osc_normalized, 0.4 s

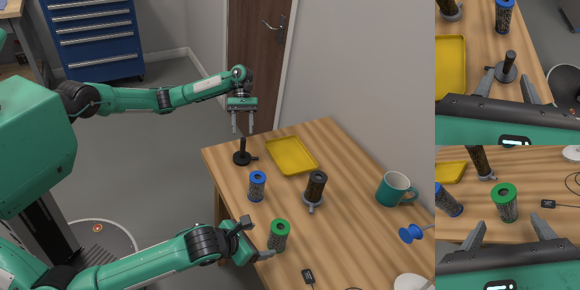R 767 216 89, 39 72 -57, 89 -47 1, 85. L 512 578 103, 40 -62 -67, -84 -54 0, 50. Camera 918 -240 868, -39 62 -68, 85 53 0

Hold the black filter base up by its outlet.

[-0.004, -0.001, 0.004, 0.000, 0.000, 0.000, -0.55, 0.076, -0.132, -0.053, 0.000, 0.000, 0.000, 0.09]
